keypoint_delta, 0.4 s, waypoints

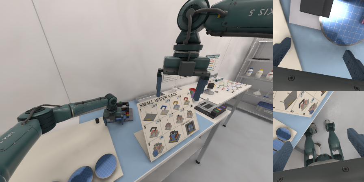R 136 146 271, 0 100 0, 98 0 -21, 110. L -158 493 488, -1 100 8, 100 1 10, 105. Base. Camera 522, 0 44 90, 100 0 0

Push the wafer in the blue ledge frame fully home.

R500500500 L478500519501500498501500498 B500500500
